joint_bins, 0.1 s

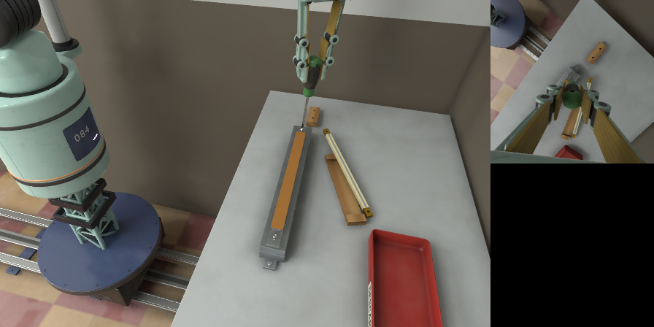R joints -8 32 102 0 46 67, 770 98 223, 0 0 -100, 86 51 0, 32. Torso joints 147. Camera 815 -641 600, -20 70 -68, 96 27 -1

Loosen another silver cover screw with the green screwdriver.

129 128 128 129 128 158 0 128
